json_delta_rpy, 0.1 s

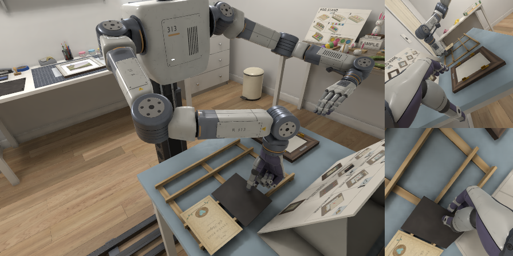R 544 -80 44, -2 -72 -69, 1 69 -72, 0, tips 15 40 124, 16 56 125, 6 44 69, -10 40 61, -21 40 55. L 498 390 98, -1 -42 -91, 2 91 -42, 96, tips 15 12 123, 21 -103 125, 4 -106 125, -12 -106 122, -28 -104 102. Base. Camera 813 -448 571, -69 45 -57, 59 80 -7

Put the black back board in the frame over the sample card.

{"right": {"position": {"x": -0.1, "y": 0.2, "z": 7.8}, "rotation": {"roll": 0.3, "pitch": 0.0, "yaw": 0.0}, "middle": {"middle_x": 0.0, "middle_y": 0.0, "middle_z": -0.9}, "ring": {"ring_x": 0.0, "ring_y": -0.1, "ring_z": -1.0}, "little": {"little_x": -0.5, "little_y": -0.2, "little_z": -1.6}}}
